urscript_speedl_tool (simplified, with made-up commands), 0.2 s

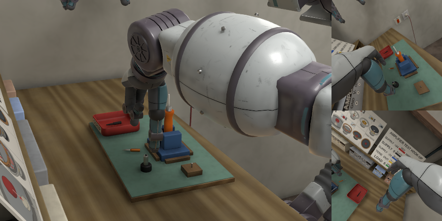R -159 136 1039, 0 100 0, -84 0 -54, 119, tips 21 -14 152, 30 130 154, 6 130 155. L -39 356 789, -3 100 7, 41 8 -91, 60, tips 21 -3 153, 22 -112 155, 9 -55 93. Camera 451, 1 37 93, 100 -2 0

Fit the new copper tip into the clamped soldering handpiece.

right: speedl(in_tool([0.000, 0.000, 0.000, 0.00, 0.00, 0.00]), a=5)
right: rq_move(0)
right: set_thumb([0.000, 0.000, 0.000])
right: set_index([0.000, 0.000, 0.000])
right: set_middle([0.000, 0.000, 0.000])
left: speedl(in_tool([0.002, -0.059, 0.005, -0.03, 0.03, 0.21]), a=5)
left: rq_move(146)
left: set_thumb([0.000, -0.031, 0.002])
left: set_index([0.000, 0.034, -0.011])
left: set_middle([0.000, 0.000, 0.000])
